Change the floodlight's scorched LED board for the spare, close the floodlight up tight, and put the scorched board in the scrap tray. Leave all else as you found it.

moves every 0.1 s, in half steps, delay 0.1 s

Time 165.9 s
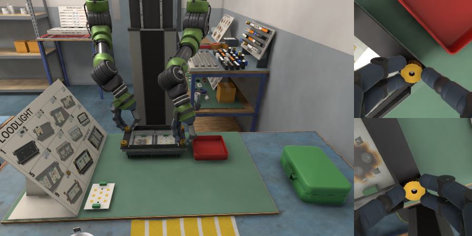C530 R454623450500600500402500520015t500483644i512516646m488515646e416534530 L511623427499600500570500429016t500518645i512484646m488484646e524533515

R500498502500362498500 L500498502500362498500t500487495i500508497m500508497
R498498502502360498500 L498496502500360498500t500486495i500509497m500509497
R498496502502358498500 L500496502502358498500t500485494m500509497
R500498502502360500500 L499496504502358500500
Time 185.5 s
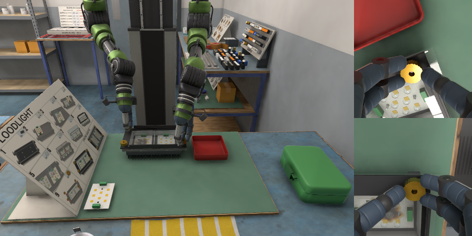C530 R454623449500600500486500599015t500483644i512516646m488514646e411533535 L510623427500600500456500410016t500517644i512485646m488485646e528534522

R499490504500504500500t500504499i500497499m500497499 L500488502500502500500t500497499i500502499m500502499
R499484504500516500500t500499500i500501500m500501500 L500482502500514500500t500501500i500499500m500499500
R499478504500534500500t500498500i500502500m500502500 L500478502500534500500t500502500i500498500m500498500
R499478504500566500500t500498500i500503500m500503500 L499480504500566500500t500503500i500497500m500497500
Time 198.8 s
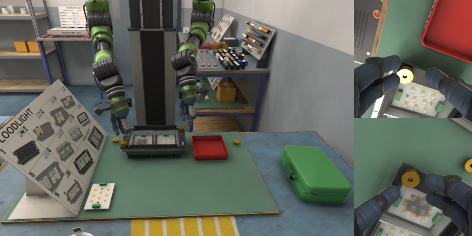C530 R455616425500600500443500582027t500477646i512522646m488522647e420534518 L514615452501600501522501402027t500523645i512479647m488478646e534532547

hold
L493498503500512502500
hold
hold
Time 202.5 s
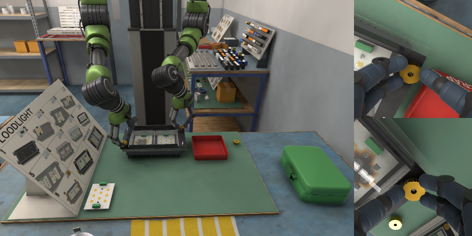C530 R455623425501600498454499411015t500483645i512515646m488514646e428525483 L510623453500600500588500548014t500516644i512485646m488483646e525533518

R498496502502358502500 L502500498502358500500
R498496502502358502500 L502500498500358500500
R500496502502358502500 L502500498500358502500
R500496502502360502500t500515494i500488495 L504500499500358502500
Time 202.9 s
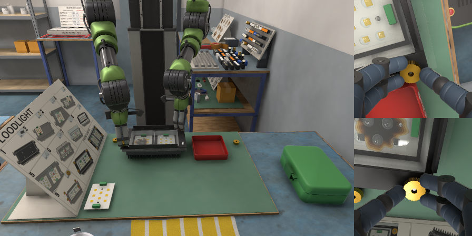C530 R455623425501600499537499407014t500483645i512516646m488514646e435520477 L509623453501600500522500598014t500516644i512485646m488484646e525533513

R500498502500360502500 L504500501500358502500
R500498502500360502500t500513495i500489496m500491496 L504500501498358500500
R500496502500360502500t500510496i500492497m500493497 L504500501498356500500
R500496502500360502500i500491497 L504500503498356502500
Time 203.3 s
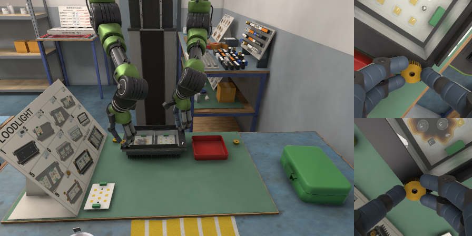C530 R455623425501600500594499467014t500484645i512516646m488515646e437524486 L509623453501600501441500581014t500517644i512487646m488485646e527533517

R500498502500360502500t500512496i500490497m500491497 L504500503498356502500
R499498504498360500500t500514495i500488496m500489496 L504500503498358502500
R499498504498362500500 L504500503498360502500
R499498504498398500500t500514494i500488495 L503498505498396502500
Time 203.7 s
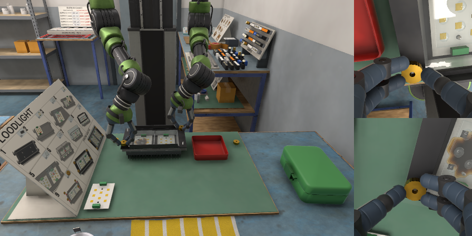C530 R455623424500600501587499549015t500484645i512516646m488515646e431530501 L509623452501600501400501508014t500518644i512487646m488485646e529534530

R499498504498444502500 L501498504498442502500
hold
L501500504498494500500
hold
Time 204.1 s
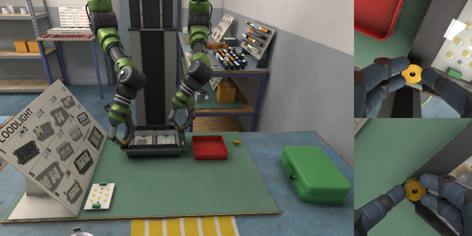C530 R455623424499600500556501583015t500484645i512516646m488515646e427532508 L510623452499600501407500463014t500518644i512487645m488485646e529533538

hold
R499494504t500512495i500490496m500490496 L499496504t500488496i500505498m500510496
R499490504500504498500t500505499i500496499m500496499 L499492504498502500500t500495498i500502499m500504498
R499482504500516498500t500499500i500501500m500501500 L499484504498514500500t500501500i500499500m500499500
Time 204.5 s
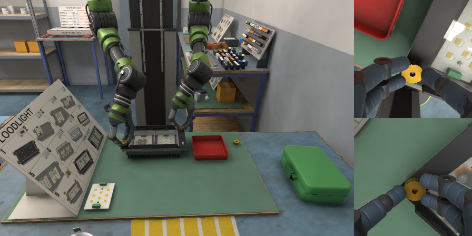C530 R455623424499600500556501583015t500484645i512516646m488515646e426532509 L510623452500600501407500463014t500518644i512487645m488485646e529533538

R499476504500536498500t500498500i500502500m500502500 L499478504498534500500t500502500i500498500m500498500
R499478504500574498500t500497500i500503500m500503500 L500480502498570500500t500504500i500497500m500496500
R499488504500606498500t500496500i500504500m500505500 L498486498500604500500t500503501i500494501m500494501
R500494500500628500500t500496500 L499492496500626500500t500502501i500494501
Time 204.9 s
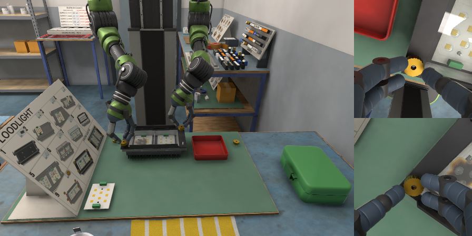C530 R455620425500600500571500571018t500482645i512518646m488517646e427532507 L509620453500600500402500481018t500519644i512486646m488483646e529534537

R500498500502634500500i500502500 L500496498502636500500t500502501i500495501
R500498500502638502500 L500498500502638500500
R499498504502638500500m500501500 L500498502502638500500i500498500
R499496506502638500500 L499498504500636500500
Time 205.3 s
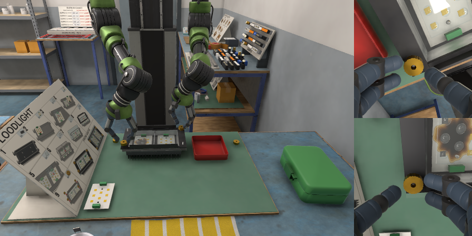C530 R455619425501600500600499499025t500478645i512521646m488521646e434528494 L510619452500600500418501557025t500522645i512480647m488479647e528534524

R497496506502636500500 L499498504500636500500
R497496504502636500500 L497498504498636500500
R497498504502636500500 L498498502498636500500
R500498502502636500500 L498498502500636498500
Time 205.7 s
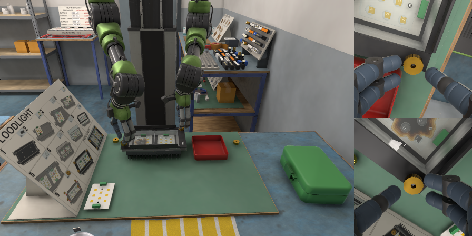C530 R455619425500600499567499425026t500478645i512521646m488521646e436523483 L510619453500600498487502599026t500522645i512479646m488479647e526533516

R500498502502636500500 L500498502503636496500
R499498504500636498500 L500498502503636496500
R499498504500636498500 L500498502502636498500
R499498504500636498500 L500498502502636498500
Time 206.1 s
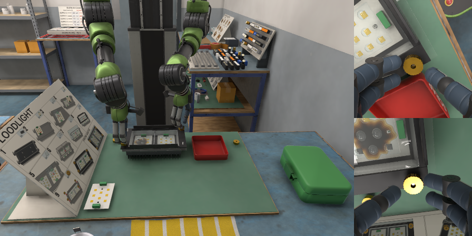C530 R455619425500600500490500401026t500478645i512521646m488521646e431523481 L510619452499600499564501577026t500522645i512479646m488479647e525533516

R502498502500636500500 L502498502500636498500
R502498502500636500500 L502498502500636498500
R502498502500636500500 L502498502498636500500
R500498502498638500500 L500498502498636500500
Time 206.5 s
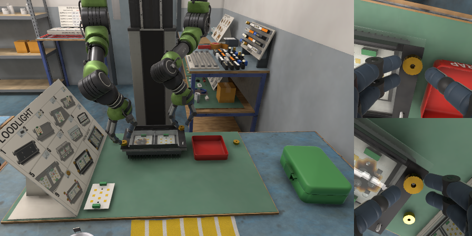C530 R455619425499600500420500440026t500478645i512521646m488521646e425528492 L510619452500600500600500504026t500522645i512479646m488479647e527534525

R500500502498638500500 L500500502498636500500
R500500502498636500500 L500500502498636500500
R502500502498632500500 L500500502500634500500
R500500500498620500500 L500500502500620502500
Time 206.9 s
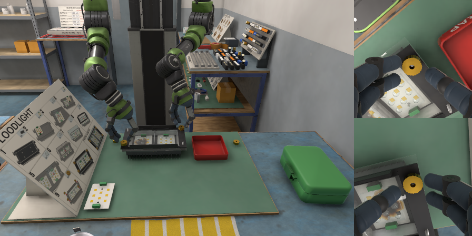C530 R455619425499600501402499520026t500478645i512521646m488521646e422533507 L510619452500600501570500429026t500522645i512479646m488479647e533533537

R500502500496606501500 L500502500498606502500
R500506500496590501500 L500506500498590502500
R502514500496560499500 L500514500496560501500
R502522500498530498500 L500522500498530502500
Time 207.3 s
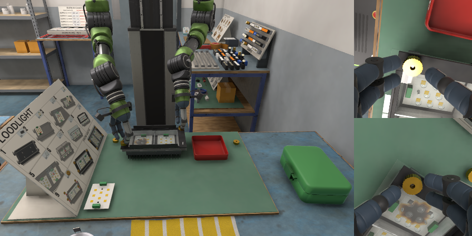C530 R455620425499600501436499577026t500478645i512521646m488521646e420534516 L509620452500600501510501400026t500522645i512479646m488479647e535532545

R500520502 L500520502
R500510502500502500500 L500510500
hold
hold
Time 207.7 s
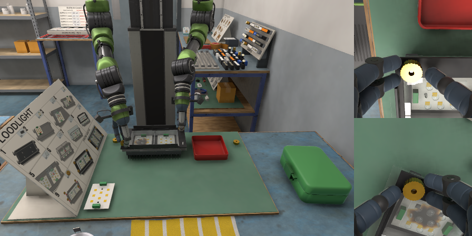C530 R455623425500600500447500585026t500478645i512521646m488521646e421534515 L509623452500600500496500400026t500522645i512479646m488479647e534532545

hold
Rt500504500i500496500m500496500 Lt500495500i500505500m500505500
hold
Rm500496500 L500500502t500495500m500505500
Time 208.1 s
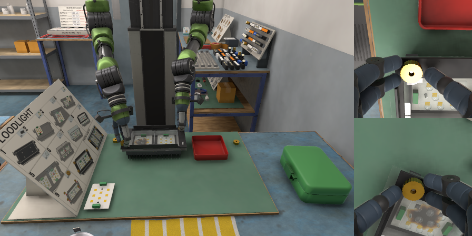C530 R455623425500600500447500585023t500479645i512519646m488520646e421534515 L510623452500600500497500400022t500520645i512481646m488481647e534532545

Rt500499500i500496500m500496500 Lt500499500i500501500m500501500
Rt500503499i500499499m500498499 Lt500494498i500504499m500505498
Rt500509497i500495498m500495498 Lt500488495i500509497m500510496
Rt500515494i500491496m500491496 Lt500485493i500511495m500512495
Ri500490496m500491496 Li500510496
R500498502500484500500t500514495i500489497m500490497 L499498504500484500500t500485494i500511496m500512496
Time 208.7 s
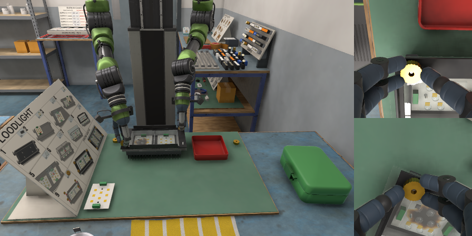C530 R455623425500600500447500585016t500483644i512516645m488516646e421534515 L510623452500600500497500400015t500517645i512484646m488484646e534532545

R497498504500456500500m500490497 L501498504500456500500t500486495
R499498504500430500500 L501498504500430500500
R499498504500410500500 L501498504500410498500
R499500504500390500500m500491497 L501498504500390498500
